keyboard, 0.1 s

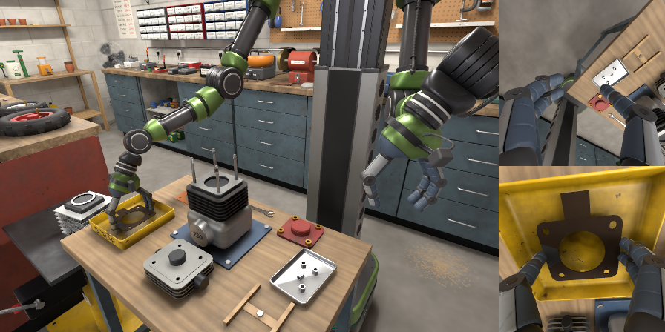R -385 519 741, 0 100 0, 59 0 81, 107, tips 0 -62 146, 12 61 147, -12 61 147. L 247 283 426, 0 100 0, -100 0 3, 54, tips 0 36 146, 12 -35 146, -12 -34 146. Base. Camera 549, -2 44 90, 100 4 0

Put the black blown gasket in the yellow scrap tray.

R> a1 x15 L> x1
